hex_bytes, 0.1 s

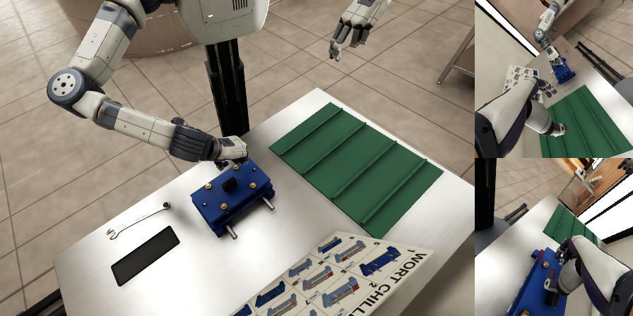R -79 616 416, 0 100 -1, 80 0 60, 14, tips 17 27 106, 17 67 108, 7 43 74, -10 40 66, -22 39 60. L 245 398 609, 0 100 0, 78 0 63, 70, tips 15 -5 125, 24 -89 125, 6 -89 125, -10 -40 66, -22 -40 59. Base. Camera 745, -9 82 57, 99 10 0

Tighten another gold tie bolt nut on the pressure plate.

7FA8058847FF7F97A8DBA80080080080080080080080080080080080080080080080080080080080080044A800800800800800800800800800800800800800800800800800800
